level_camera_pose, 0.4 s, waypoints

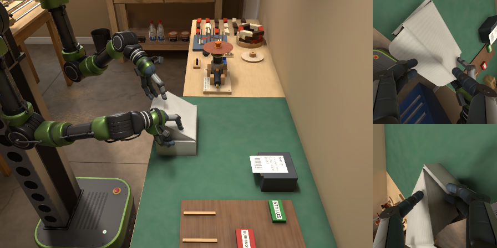R -63 709 802, 52 79 32, -61 61 -50, 42, tips 0 -31 145, 12 30 147, -12 27 146. L -126 623 931, 34 90 -26, 56 -42 -71, 68, tips 0 43 145, 12 -42 146, -12 -43 146. Base. Camera 813, -2 64 77, 100 3 0
R484677451552579532439561450042t500500500i500500500m500500500 L469656483534590474556458429068t500500500i500500500m500500500 B500500500

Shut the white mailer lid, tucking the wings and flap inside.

R485679450552579532439561449047t500505499m500519502 L469665482534590474556458429069
